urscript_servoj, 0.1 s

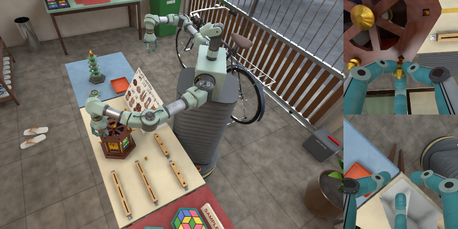R joints 101 58 -90 100 -125 121 37, 484 -349 305, 0 0 -100, -80 60 0, 34, tips 0 -25 146, 21 12 147, -22 12 146. L joints 85 50 -73 58 -142 123 117, 579 472 243, 0 0 -100, -89 46 0, 9, tips 0 10 146, 12 -7 146, -11 -7 146. Torso joints 393. Base. Camera 149 1103 1241, 5 -65 -76, -99 -15 7
servoj([1.7658, 1.0151, -1.5696, 1.7407, -2.1750, 2.1201, 0.6487]) # right
rq_move(194) # right
set_thumb([0.000, -0.025, 0.146]) # right
set_index([0.021, 0.012, 0.147]) # right
set_middle([-0.022, 0.012, 0.146]) # right
servoj([1.4829, 0.8687, -1.2768, 1.0125, -2.4824, 2.1471, 2.0445]) # left
rq_move(239) # left
set_thumb([0.000, 0.010, 0.146]) # left
set_index([0.012, -0.007, 0.146]) # left
set_middle([-0.011, -0.007, 0.146]) # left
set_torso([0.393])
set_base([0.000, 0.000, 0.0000])

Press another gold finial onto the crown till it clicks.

servoj([1.7654, 1.0146, -1.5700, 1.7387, -2.1748, 2.1196, 0.6476]) # right
set_index([0.021, 0.013, 0.147]) # right
set_middle([-0.021, 0.013, 0.146]) # right
servoj([1.4747, 0.8690, -1.2711, 1.0150, -2.4816, 2.1365, 2.0513]) # left
rq_move(255) # left
set_thumb([0.000, -0.005, 0.137]) # left
set_index([-0.008, 0.005, 0.134]) # left
set_middle([0.008, 0.004, 0.133]) # left
set_base([0.000, 0.000, -0.0005])
